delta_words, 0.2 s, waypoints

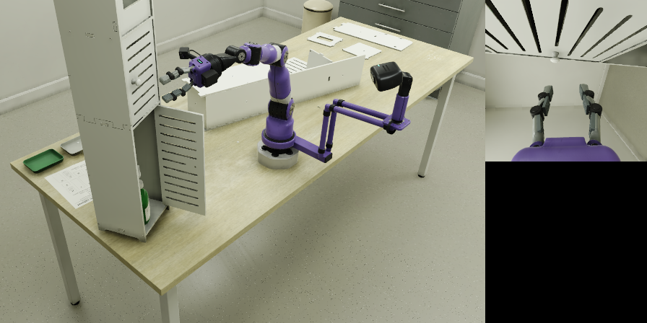R -165 565 1062, -77 16 -62, 1 97 24, 45. Camera 1043, 1 59 81, 100 -2 0

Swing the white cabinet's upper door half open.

R left 8 up 20 away 9 tipnear 6 ccw 1 tipright 2
